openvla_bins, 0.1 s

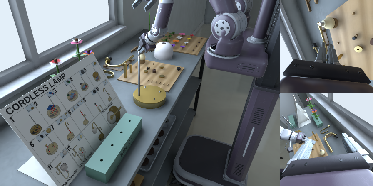R 1 -514 1331, -63 74 -24, -69 -39 61, 94. L 2 -243 1292, -42 33 84, 36 92 -18, 11. Base. Camera 1421, 0 -84 -55

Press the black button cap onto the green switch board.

128 128 128 128 128 128 255 128 128 128 128 128 128 29 128 128 128
